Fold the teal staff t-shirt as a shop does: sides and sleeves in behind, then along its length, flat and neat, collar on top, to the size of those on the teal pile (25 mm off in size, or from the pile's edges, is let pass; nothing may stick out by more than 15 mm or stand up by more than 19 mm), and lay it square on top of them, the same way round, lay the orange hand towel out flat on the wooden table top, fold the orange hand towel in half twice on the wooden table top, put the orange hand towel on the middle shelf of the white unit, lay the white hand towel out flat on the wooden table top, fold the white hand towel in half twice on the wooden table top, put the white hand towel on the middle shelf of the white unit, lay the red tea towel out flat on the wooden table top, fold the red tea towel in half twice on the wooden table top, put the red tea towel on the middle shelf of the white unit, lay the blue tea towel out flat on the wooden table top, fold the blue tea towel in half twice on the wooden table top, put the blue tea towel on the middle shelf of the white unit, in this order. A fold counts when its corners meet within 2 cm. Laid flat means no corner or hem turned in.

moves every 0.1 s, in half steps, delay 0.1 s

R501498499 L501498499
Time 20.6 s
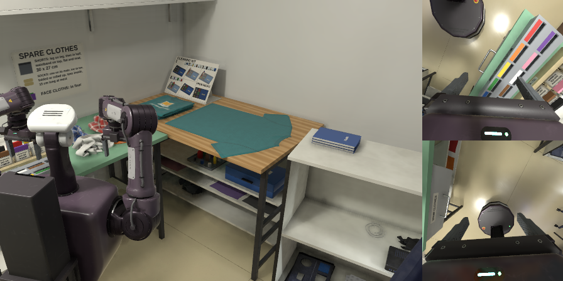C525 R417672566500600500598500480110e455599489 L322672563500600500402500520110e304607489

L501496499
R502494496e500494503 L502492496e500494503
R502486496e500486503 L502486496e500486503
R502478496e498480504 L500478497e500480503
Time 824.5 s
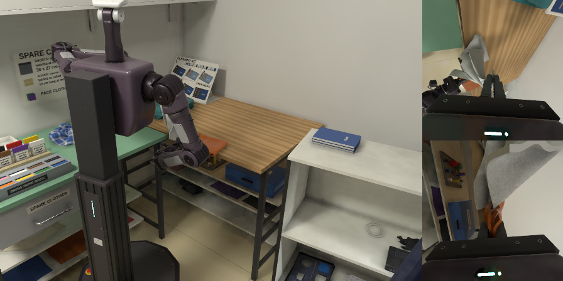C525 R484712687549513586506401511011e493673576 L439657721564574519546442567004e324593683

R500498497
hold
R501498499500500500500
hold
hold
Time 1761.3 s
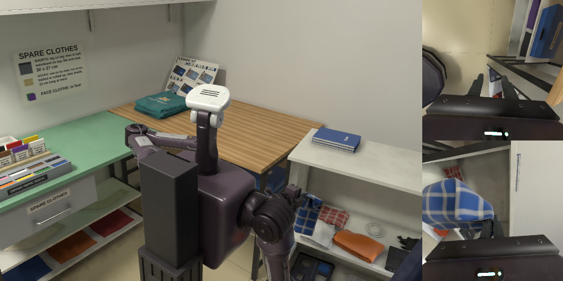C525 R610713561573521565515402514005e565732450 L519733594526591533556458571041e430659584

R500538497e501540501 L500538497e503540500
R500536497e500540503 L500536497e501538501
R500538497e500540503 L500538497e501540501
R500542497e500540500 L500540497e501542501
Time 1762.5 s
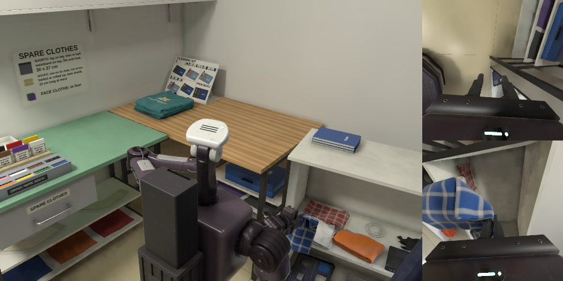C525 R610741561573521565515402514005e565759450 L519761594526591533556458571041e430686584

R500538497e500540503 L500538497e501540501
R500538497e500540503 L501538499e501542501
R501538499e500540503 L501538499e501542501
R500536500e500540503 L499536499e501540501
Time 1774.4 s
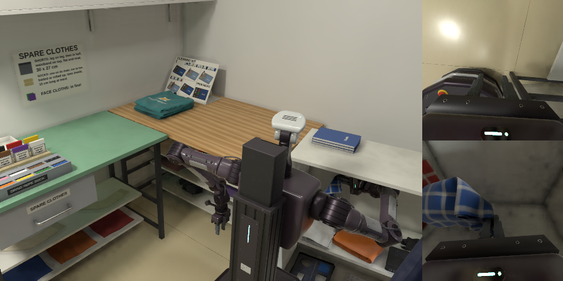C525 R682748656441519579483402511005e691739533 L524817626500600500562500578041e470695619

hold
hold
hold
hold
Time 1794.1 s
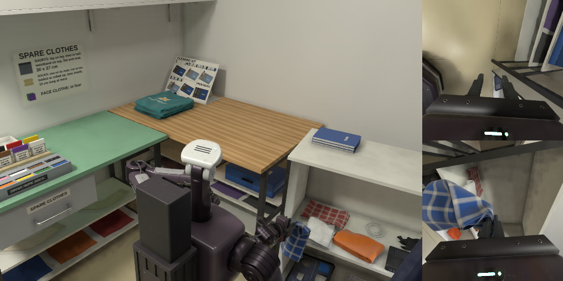C525 R606753567574521564516402514005e571773459 L515775600526591533556458571041e426704590

hold
hold
R501498499 L500498497
hold
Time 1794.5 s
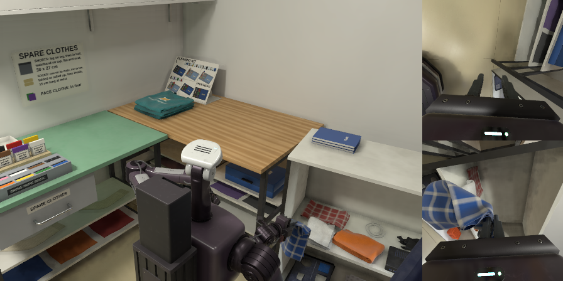C525 R606752567574521564516402514005e572773459 L515775600527591533556458571041e426704590

hold
hold
R500496497
L500496497
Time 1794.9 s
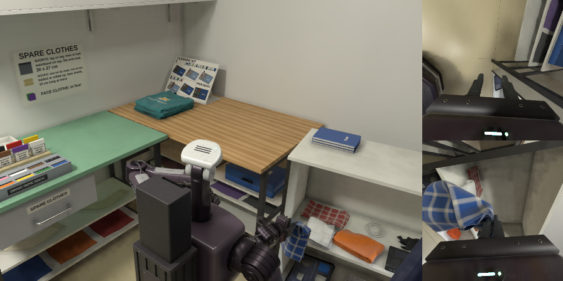C525 R606752567574521564516402514005e572773459 L515775600527591533557458571041e426704590

R501492499e503492500 L500490497e504490502
R501484499e501484499 L501484499e504482502
R500478497e500478500 L501478499e504478502
R499472499e500472500 L500474497e501474501
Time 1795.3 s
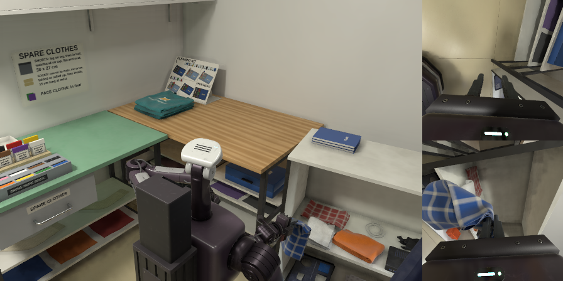C525 R606750567574521564516402514005e572770458 L516772600527591533556457571041e426700590

R499466499e500466500 L500466497e501468501
R500460497e500462500 L499460499e501462501
R500456497e500460503 L499456499e501460501
R500450497e500458506 L500450497e501458501
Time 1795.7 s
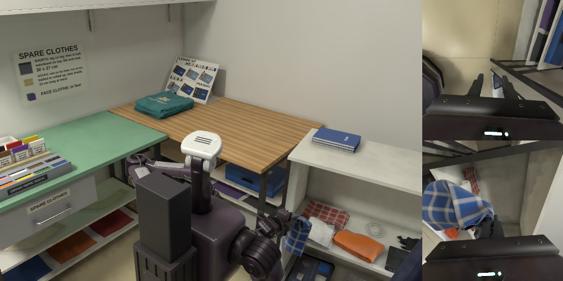C525 R606741567574521564516402514005e572762459 L516763599527591533557458571041e426692590

R499446499e501458507 L500446497e504456502
R499454499e500458503 L501452499e503458500
R500458497e500458500 L500458500e503458500
R500460497e500458500 L500458500e501458501
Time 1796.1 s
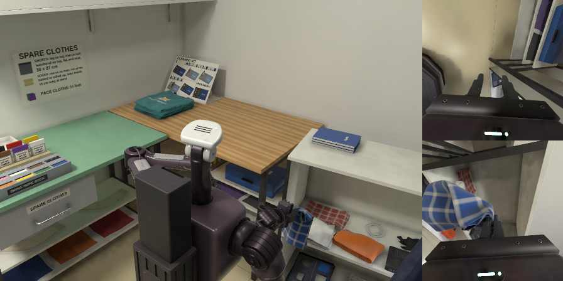C525 R606732567573521565516402514005e572753459 L516754599527591533557458571041e426683590

R501458499e500458500 L500458497e501460501
R500458497e500458500 L500458497e503460500
R500456497e501458501 L500456497e503458500
R500456497e501458501 L500454497e503458500
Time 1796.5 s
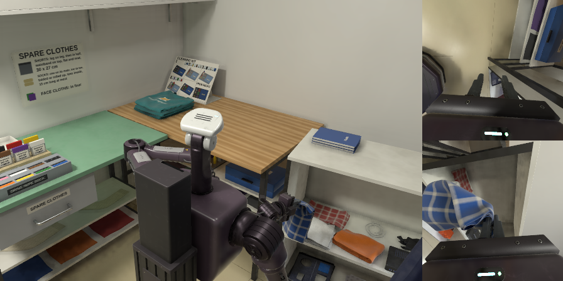C525 R606722567574521564516402514005e572743459 L516745600527591533557458571041e426673590

R500458497e500458500 L500458497e501460501
R499458499e500458500 L499458499e501460501
R499456499e500458503 L500454500e501458501
R500456497e501458501 L501456499e504458502
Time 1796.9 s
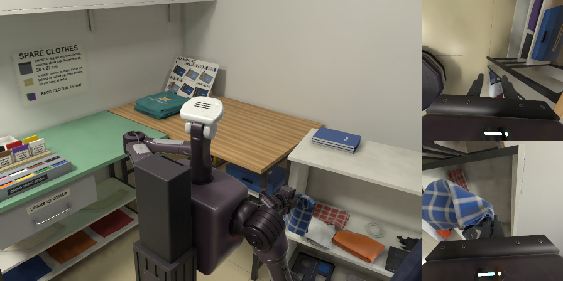C525 R606712567574521564516402514005e572734459 L516734600527591533557458571041e426664590

R500458497e501458499 L500460497e504460502
R500456497e500458500 L500456497e501458501
R500456497e500458500 L500456497e501458501
R500454497e501458501 L500454497e501458501
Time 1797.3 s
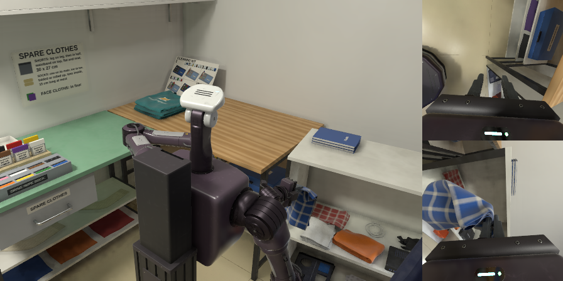C525 R606702567574521564516402514005e572725459 L516725599527591533557458571041e426655590

R500458497e501458501 L500456497e501460501
R500460497e500460500 L500458497e501460501
R500460497e500460500 L499460499e501460501
R500456497e500460503 L499458499e501460501
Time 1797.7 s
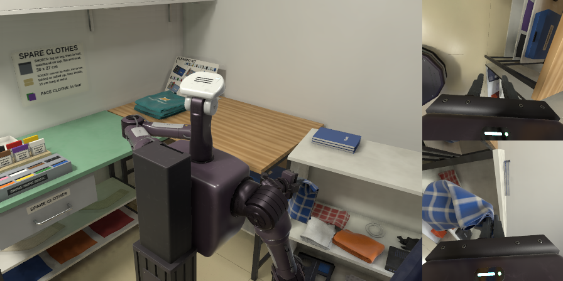C525 R606695567574521564516402514005e572716459 L516717599527591533557458571041e426646590

R499456499e501460501 L500458497e503460500
R500460497e501458501 L500460497e504460502
R500460497e500458500 L501458499e504460502
R500456497e501458501 L501454499e503460500
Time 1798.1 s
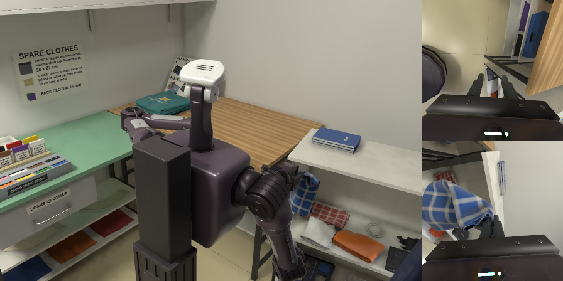C525 R606685567574521564516402514005e572707459 L516707600526591533556458571041e426637590

R500456497e500458503 L500456497e503458500
R500456497e501458501 L499458496e501458501
R500458497e500458500 L500458497e503460500
R500460497e500458500 L500458497e503460500
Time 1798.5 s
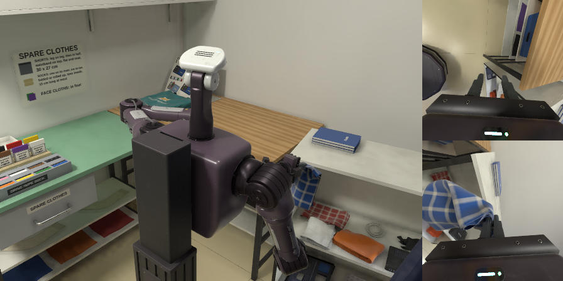C525 R606675567574521564516402514005e572698459 L516698599527591533557458571041e426628590

R500458497e501458501 L500458497e503460500
R500458497e501458501 L500456497e503460500
R500456497e501458501 L500456497e503458500
R500456497e501458501 L500456497e503458500
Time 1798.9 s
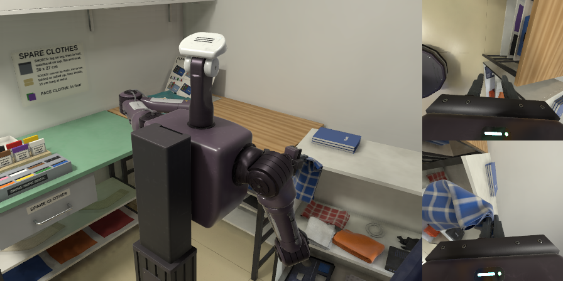C525 R606667567574521564516402514005e572688459 L516690600527591533557458571041e426618590

R500456497e500458503 L500456497e503458500
R500458497e500458503 L500458497e503460500
R500460497e500460500 L500460497e503460500
R500466497e500460497 L500464497e503462500
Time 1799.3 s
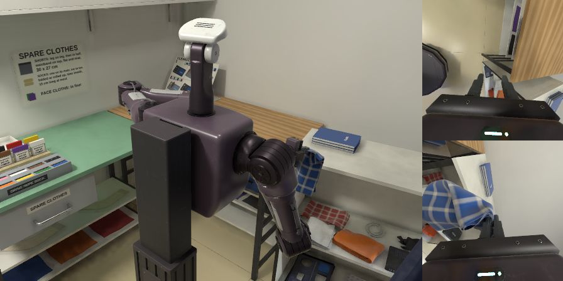C525 R606657567574521564516402514005e572679459 L516680599527591533557458571041e426609590

R500472497e502462493 L500472497e503466500
R500478497e503472497 L500478497e503476500
R500484497e501484501 L500484497e503486500
R500490497
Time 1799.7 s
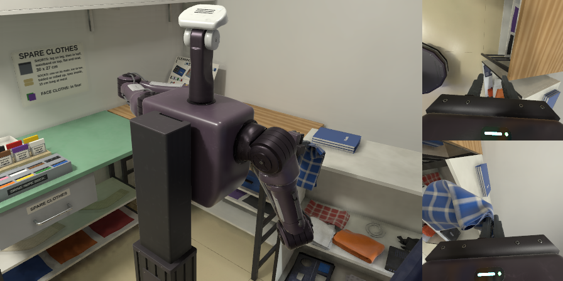C525 R606653567574521564516402514005e572673458 L516675599527591533556458571041e426604590

hold
hold
hold
hold
B500501500
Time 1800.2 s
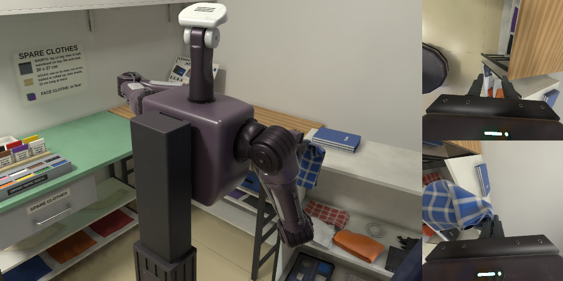C525 R606652567574521564516402514005e572673458 L516675599527591533557458571041e426604590

B501507499
B501517498
R496498501 B501528498
B502536497
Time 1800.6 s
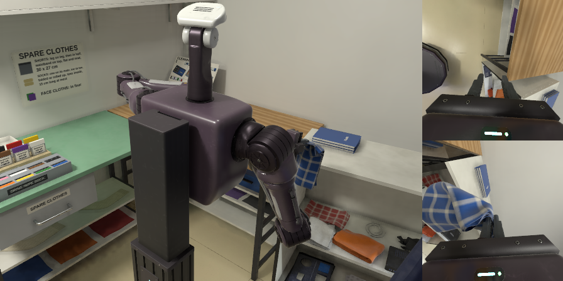C525 R603652570574521564516402513005e567673462 L512675603526591533557458570041e421604594

B503544496
B503550495
L500498500 B503554495
B503557495
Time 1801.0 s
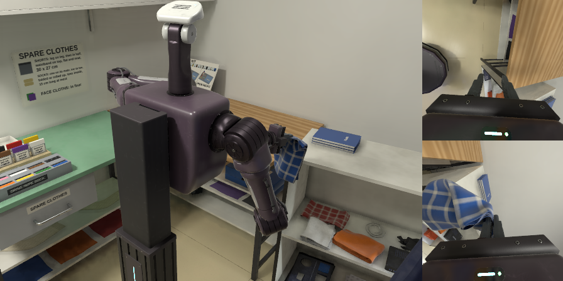C525 R587652584575521563516402514005e551673476 L497675618527591533558458570041e407604610

B503558495
B503557494
B503555495
B503551495
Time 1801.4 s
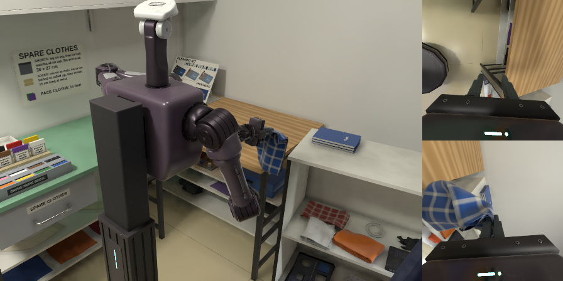C525 R570652599576521562516402513005e532673492 L480675635528591532559458569041e391604628

B502545496
B502537496
B502529497
B501520498
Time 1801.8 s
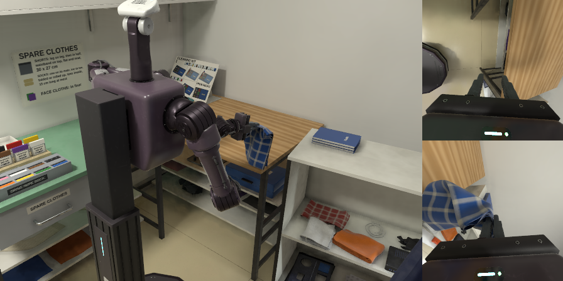C525 R558652610577521561516402513005e520673502 L470675647528591532560458568041e380604641

B500510499
B502506500
B507512500
B514524500
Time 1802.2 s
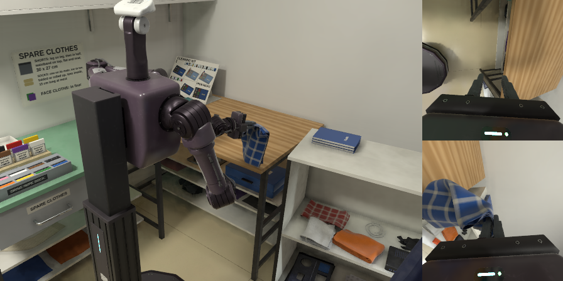C525 R557652613576521561517402513005e517673506 L468674650528590532560457567041e378604645

L494504508 B520536499
B525546499
B528552500
B529553500
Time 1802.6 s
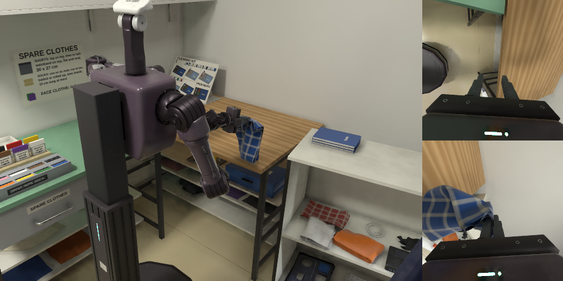C525 R548652637577521561516402513005e509673527 L459675675528591532560458568041e370604665

B527550499
B525545499
B521537499
B515527500
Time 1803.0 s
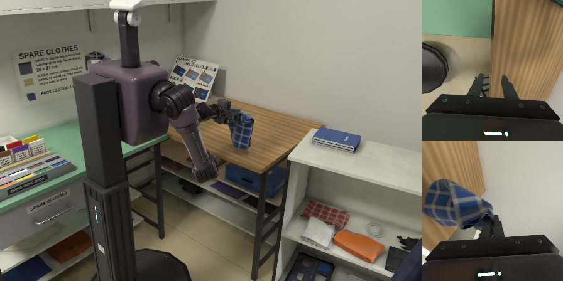C525 R541652657577521560516402513005e502673548 L452675695528591531560458568041e363604687

B508515500
hold
hold
hold
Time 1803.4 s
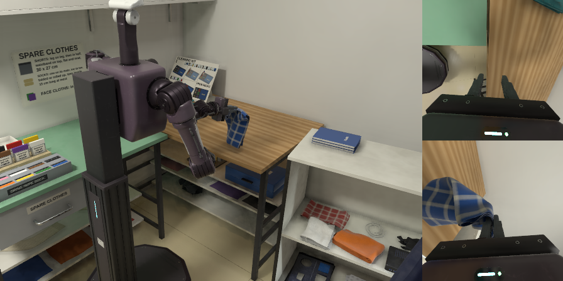C525 R540652658577521561516402513005e500673552 L452675696528590532560457568041e362603691

hold
hold
hold
hold
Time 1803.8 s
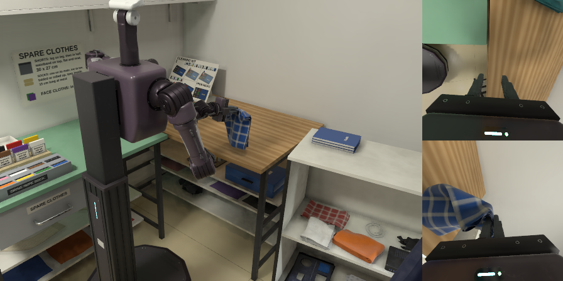C525 R540652659577521560516402513005e500673552 L451675697528591532560458568041e361604691

hold
hold
hold
hold
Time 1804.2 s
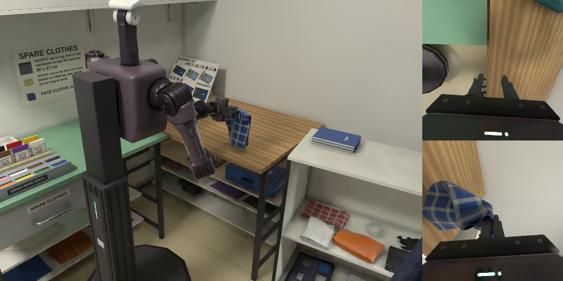C525 R540652659577521561516402513005e500673552 L452675696528591532560458568041e361604691

hold
hold
hold
hold
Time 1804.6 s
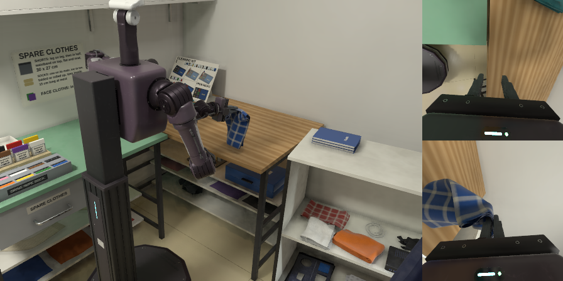C525 R540652659577521561516402513005e500673552 L452675696528591532560458568041e361604691

hold
hold
hold
hold
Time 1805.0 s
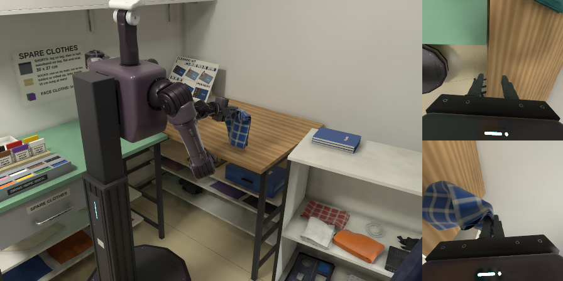C525 R540652659577521561516402513005e500673552 L452675696528591532560458568041e361604691

hold
hold
hold
hold
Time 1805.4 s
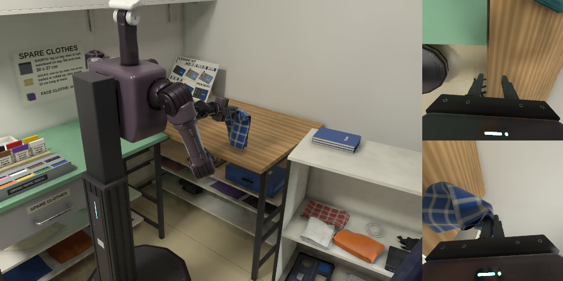C525 R540652659577521561516402513005e500673552 L452675696528591532560458568041e361604691

hold
hold
hold
hold
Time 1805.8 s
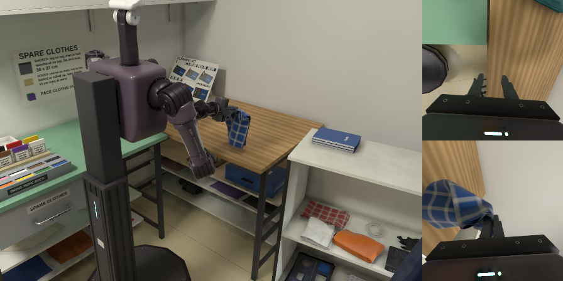C525 R540652659577521561516402513005e500673552 L452675696528591532560458568041e361604691

hold
hold
hold
hold
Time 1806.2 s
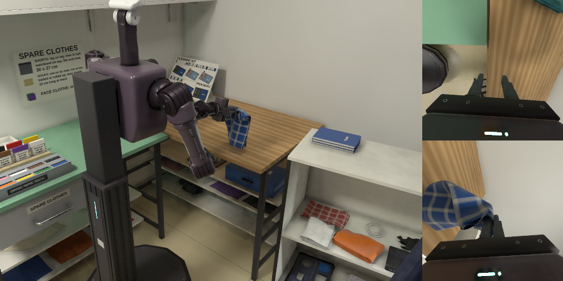C525 R540652659577521561516402513005e500673552 L452675696528591532560458568041e361604691

hold
hold
hold
hold
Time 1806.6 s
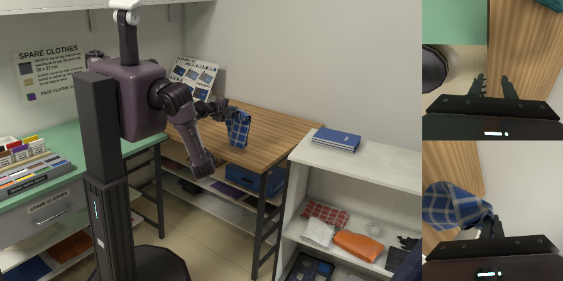C525 R540652659577521561516402513005e500673552 L452675696528591532560458568041e361604691

hold
hold
hold
hold
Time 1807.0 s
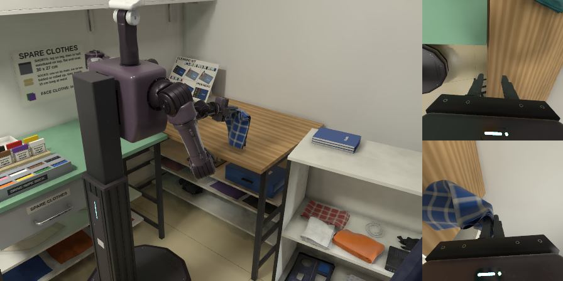C525 R540652659577521561516402513005e500673552 L452675696528591532560458568041e361604691

hold
hold
hold
hold
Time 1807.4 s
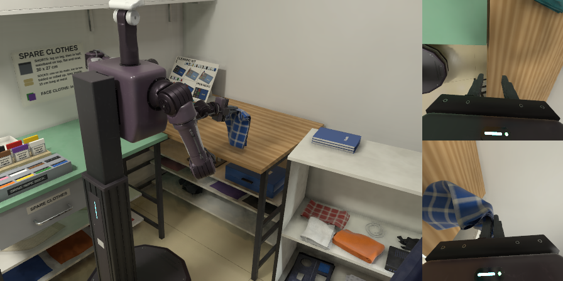C525 R540652659577521561516402513005e500673552 L452675696528591532560458568041e361604691

hold
hold
hold
hold
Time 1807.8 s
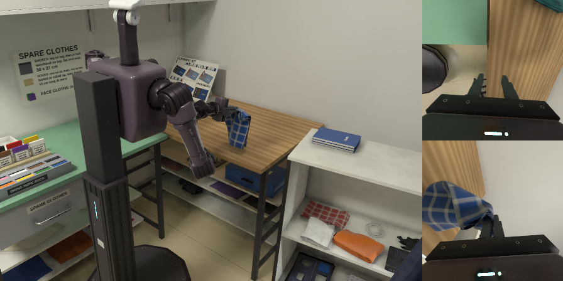C525 R540652659577521561516402513005e500673552 L452675696528591532560458568041e361604691

hold
hold
hold
hold
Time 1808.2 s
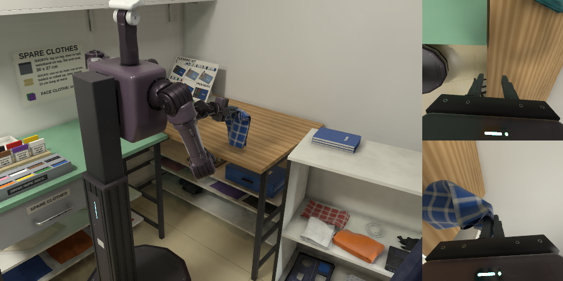C525 R540652659577521561516402513005e500673552 L452675696528591532560458568041e361604691

hold
hold
hold
R513498515500502500500
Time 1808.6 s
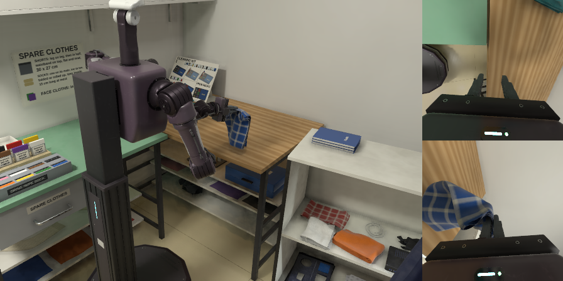C525 R540652659577521561516402513005e500673552 L452675696528591532560458568041e361604691

R528500534
R538502552501504501500
R543504558501506501500
R539508553500506500500
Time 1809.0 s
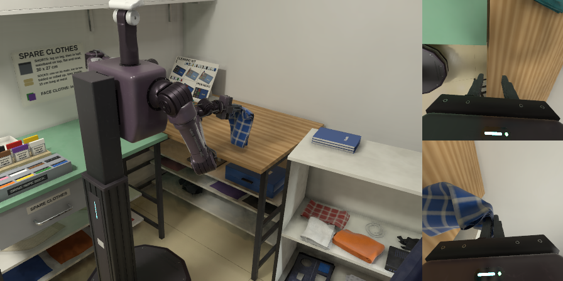C525 R548653670579521558517402512005e501671562 L452675696528591532560458568041e361604691

R530510543500506500500
R519512531501506499500
R512514519501506499500
R502520506501506499500
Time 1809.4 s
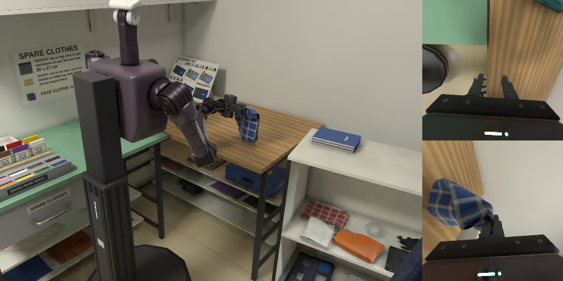C525 R553656678582520554517402511005e501669570 L452675696528591532560458568041e361604691

R493528495501506499500
R484540485503506497500
R476550476503506497500
R473548473503504497500
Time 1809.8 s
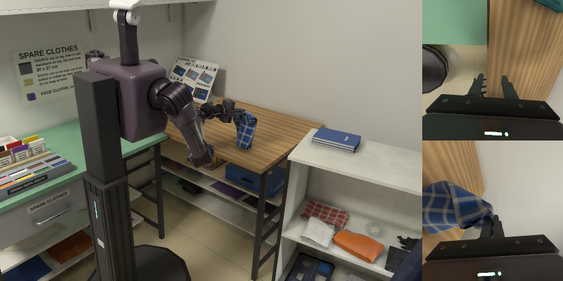C525 R550665676584518551516402509005e497671568 L452675696528591532560458568041e361604691

R473542470502504496500
R474538467
R471536467501502499500
R469534466503502497500e467512475
